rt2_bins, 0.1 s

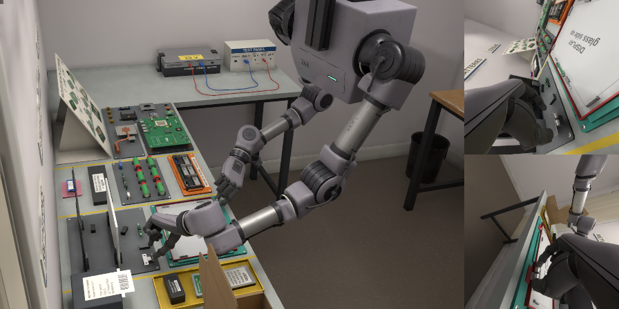R 308 -128 30, 60 -13 -79, 37 92 13, 9, tips 15 30 124, 22 63 125, 5 45 63, -12 43 55, -28 40 51. L 587 15 48, 57 -10 -82, 0 99 -12, 21, tips 15 -22 124, 23 -71 126, 5 -44 74, -11 -40 66, -27 -37 59. Base. Camera 974 1028 978, -45 -74 -51, -87 49 5

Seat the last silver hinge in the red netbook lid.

0 128 128 127 127 128 128 255 128 128 128 128 128 128 128 128 128 128 128 128 128 128 128 128 128 126 128 128 128 199 128 128 128 128 128 128 128 128 128 128 128 128 128 128 128 128 128 128
